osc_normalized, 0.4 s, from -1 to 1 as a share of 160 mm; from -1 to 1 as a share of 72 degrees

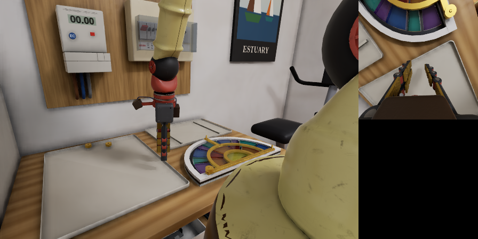R 480 -178 71, 9 -6 -99, -68 72 -11, 39. Base. Camera 92 251 361, 57 -76 -30, -80 -60 0

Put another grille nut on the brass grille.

[0.655, 0.160, -0.013, -0.090, -0.014, 0.457, 0.41, 0.000, 0.000, 0.000]
